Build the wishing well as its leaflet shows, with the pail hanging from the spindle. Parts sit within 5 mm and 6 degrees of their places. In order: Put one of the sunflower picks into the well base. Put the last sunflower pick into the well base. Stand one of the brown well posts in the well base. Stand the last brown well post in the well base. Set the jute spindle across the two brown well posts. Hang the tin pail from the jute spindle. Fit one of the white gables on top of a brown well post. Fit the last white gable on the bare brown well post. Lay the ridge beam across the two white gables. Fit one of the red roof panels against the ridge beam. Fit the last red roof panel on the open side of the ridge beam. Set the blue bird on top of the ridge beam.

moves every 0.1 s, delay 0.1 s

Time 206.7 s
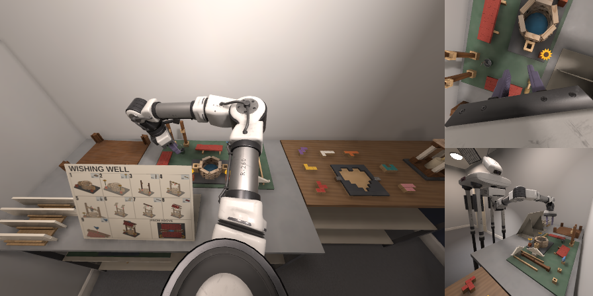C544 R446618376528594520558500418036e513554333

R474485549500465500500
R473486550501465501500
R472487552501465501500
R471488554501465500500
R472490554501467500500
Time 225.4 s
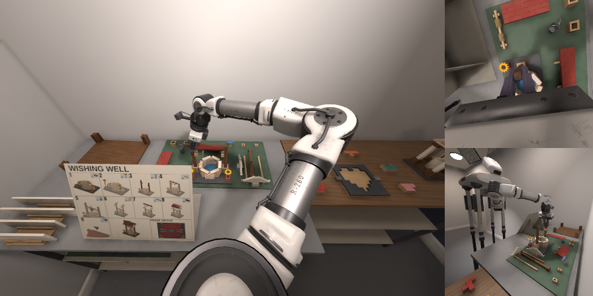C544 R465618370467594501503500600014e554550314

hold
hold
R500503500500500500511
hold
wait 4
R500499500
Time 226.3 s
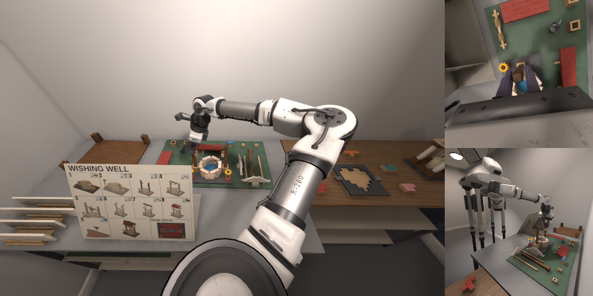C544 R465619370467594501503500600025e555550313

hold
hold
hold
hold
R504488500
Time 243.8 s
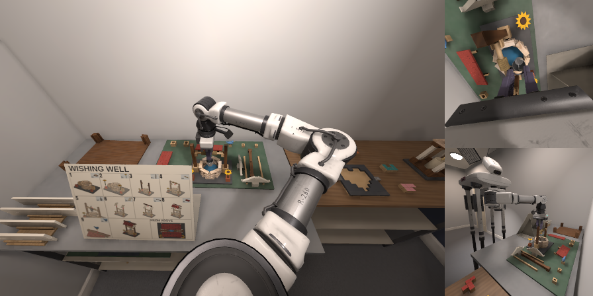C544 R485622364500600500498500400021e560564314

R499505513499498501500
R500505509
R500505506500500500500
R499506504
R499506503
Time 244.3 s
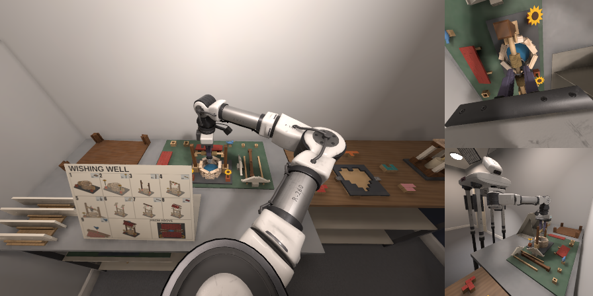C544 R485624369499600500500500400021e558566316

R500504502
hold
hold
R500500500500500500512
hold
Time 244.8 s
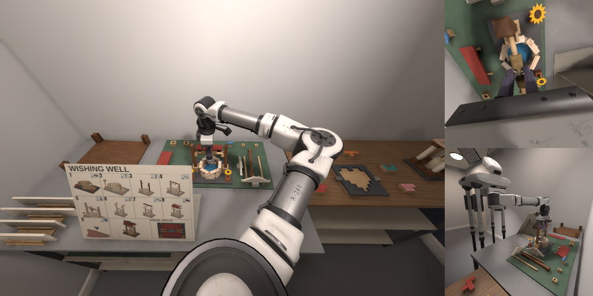C544 R484625370499600500500500400021e558566316

hold
hold
hold
hold
hold
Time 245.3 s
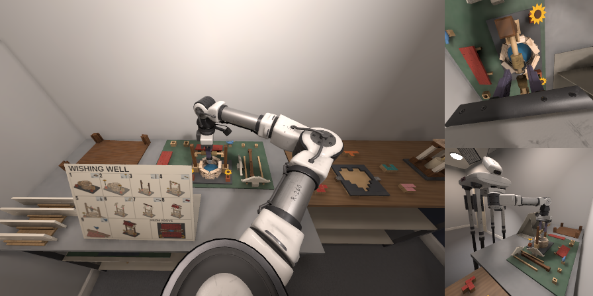C544 R484625370499600500500500400033e558566316

hold
hold
R500488500
R501476500
R502471501500498500500
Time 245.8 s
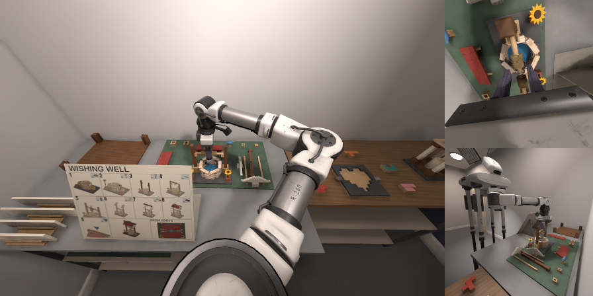C544 R484622370499600500500500400033e558564315

R504474503500495500497
R511481512500487500500
R520488522500479500500
R527497527500472500500
R530504527500468500500
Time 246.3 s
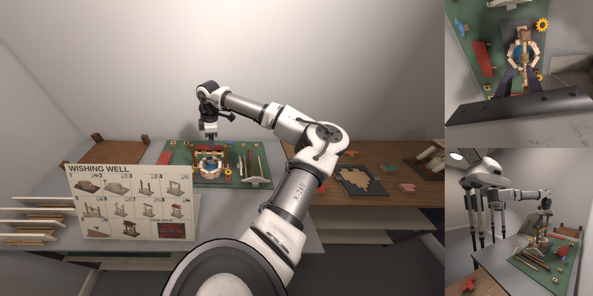C544 R490612376499600500521500402030e558562315

R530512522500466500500
R529517517500466500500
R528521512501466499500
R528522509501466499500
R529522509500466500500
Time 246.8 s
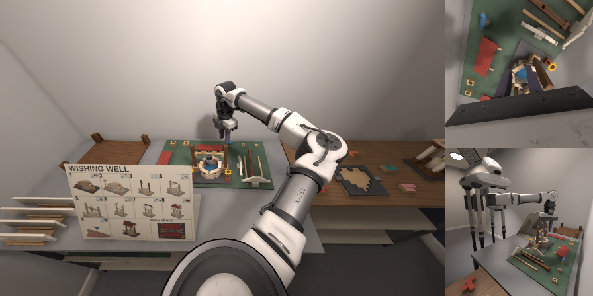C544 R505619385500600500572500431030e561569313

R531521510500466500500
R529524511500466500500
R527529510500467500500
R518532507500472500500
R510532504500477500500
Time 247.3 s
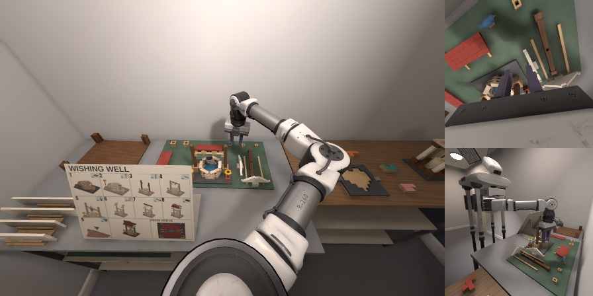C544 R520632390499600499598500482030e564577311

R503523502501487500500
R501513501501495500500
R500505499
hold
hold
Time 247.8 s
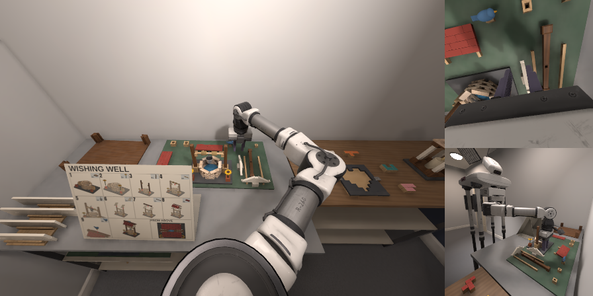C544 R521641390500600500600500498030e565580311

hold
R502496492491500500500
R504493483482499500500
R505492477476499500500
R505494476474499500500
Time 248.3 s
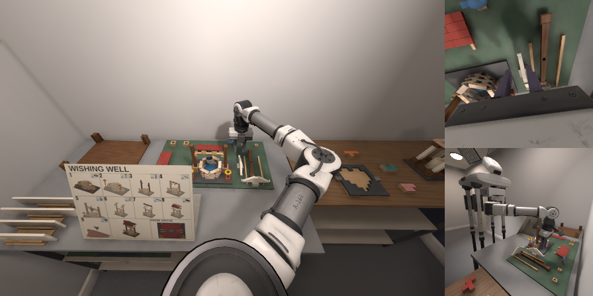C544 R523639385499598480600500499030e561579314

R504500480478499500500
R502506485484499500500
R501508490
R500506495497500500500
R500503498
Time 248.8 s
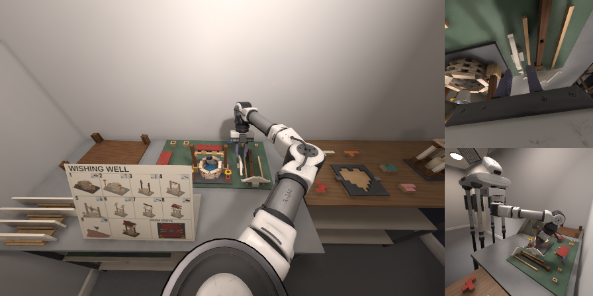C544 R524640378499590457600500500030e556581318

hold
hold
hold
R500508496
R500516492500499500500
R500521490
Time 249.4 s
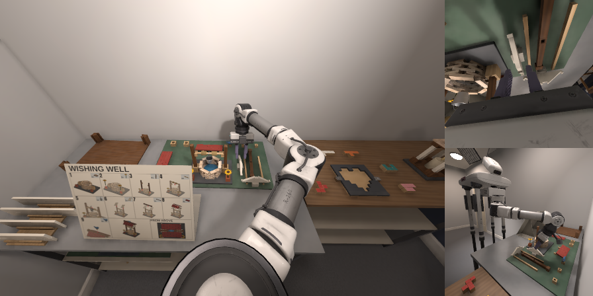C544 R524644376500590457600500500030e557583318

R500520491e504486498
R500515493
R500508496
hold
hold
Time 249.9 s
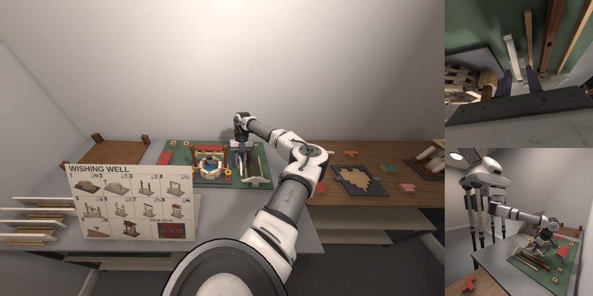C544 R523651373500590457600500500030e558580317

hold
R500499500500500500470
hold
hold
hold
hold
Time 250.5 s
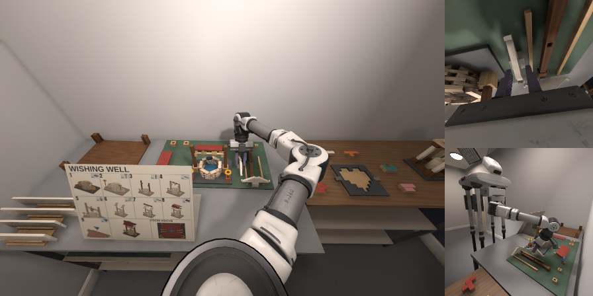C544 R523650373500590457600500500013e558580317

hold
hold
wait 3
R501487500
R500472500
R499454500
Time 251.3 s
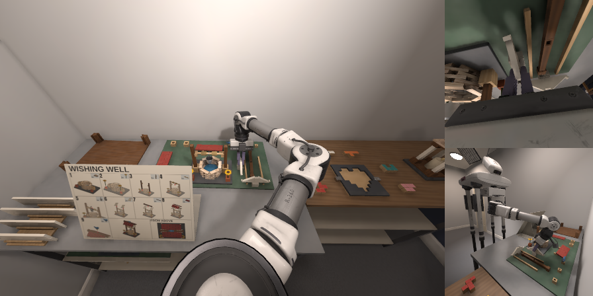C544 R523645373500590457600500500009e559577316

R498443498500501500500e500462496
R496436498e497453495
R493435497
R486437495
R480440493
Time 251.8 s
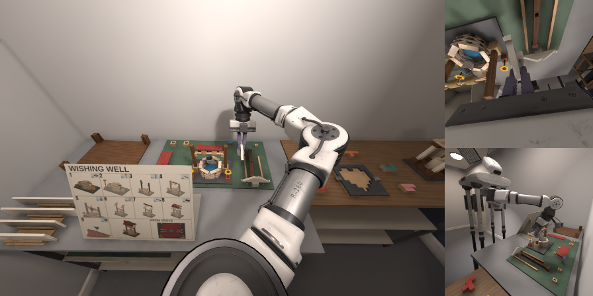C544 R520614372499591458600501499009e558558314

R469447490500501500500
R459456489
R448469490499501500500e478481509
R441480493
R436490496
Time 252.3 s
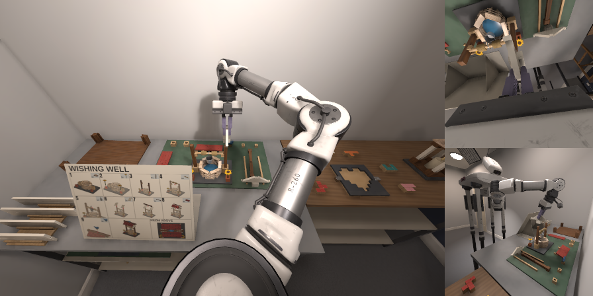C544 R498594367499590457600500498009e548548317

R435497499500501500500
R438503502e463502521
R444508503e464502518
R460511503
R477513502
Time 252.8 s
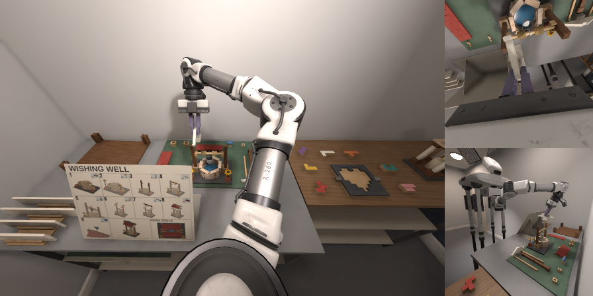C544 R469595368499590457600500498009e531549327

R491512501
R497509500
R500505500
hold
hold
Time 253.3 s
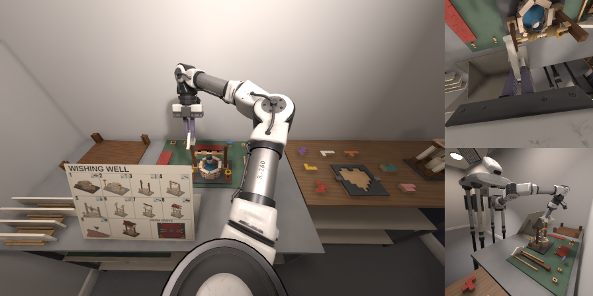C544 R467599368499590457600500497009e530551328

hold
R499505500500501500500
R497510499
R498514499
R499513500
R500512500
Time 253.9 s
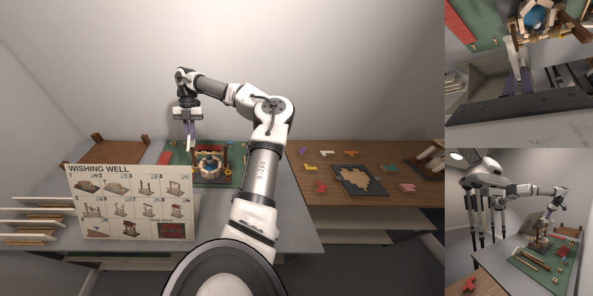C544 R466603368498590457600500497009e531553328

R500509500
hold
hold
R500502500500500500511
hold
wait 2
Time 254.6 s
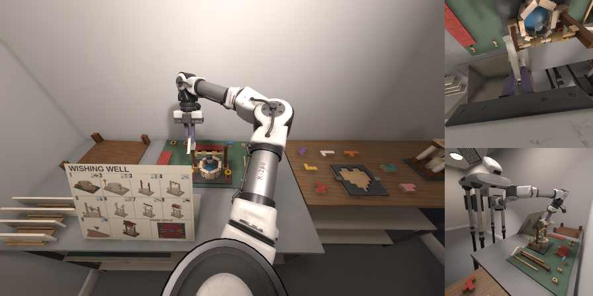C544 R466606368498590457600500497009e531554329

hold
R500500500
hold
hold
hold
